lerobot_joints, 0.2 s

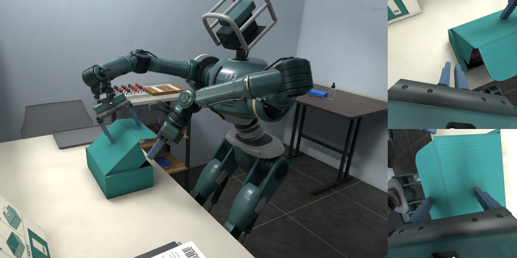R joints 104 10 -105 54 -45 91 -45, 516 -17 970, -34 30 -89, 93 0 -36, 99. L joints 128 46 -130 121 -104 45 45, 492 156 947, 53 -22 -82, -54 -83 -13, 11. Torso joints 319. Base. Camera 848 943 1374, -50 -78 -37, -85 53 3
{"right_j1.pos": 103.5, "right_j2.pos": 10.4, "right_j3.pos": -105.4, "right_j4.pos": 54.3, "right_j5.pos": -44.6, "right_j6.pos": 91.0, "right_j7.pos": -45.4, "right_grip.pos": 90, "left_j1.pos": 127.9, "left_j2.pos": 46.1, "left_j3.pos": -130.3, "left_j4.pos": 121.1, "left_j5.pos": -104.2, "left_j6.pos": 44.9, "left_j7.pos": 44.9, "left_grip.pos": 10, "t1.pos": 319.1, "forward.pos": 0.0, "left.pos": 0.0, "turn_left.pos": 0.0}

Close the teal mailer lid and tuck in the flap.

{"right_j1.pos": 103.4, "right_j2.pos": 10.3, "right_j3.pos": -105.4, "right_j4.pos": 54.1, "right_j5.pos": -44.5, "right_j6.pos": 91.2, "right_j7.pos": -45.4, "right_grip.pos": 90, "left_j1.pos": 122.7, "left_j2.pos": 51.0, "left_j3.pos": -125.1, "left_j4.pos": 113.4, "left_j5.pos": -85.8, "left_j6.pos": 44.3, "left_j7.pos": 11.0, "left_grip.pos": 10, "t1.pos": 318.8, "forward.pos": 0.0, "left.pos": 0.0, "turn_left.pos": 0.0}
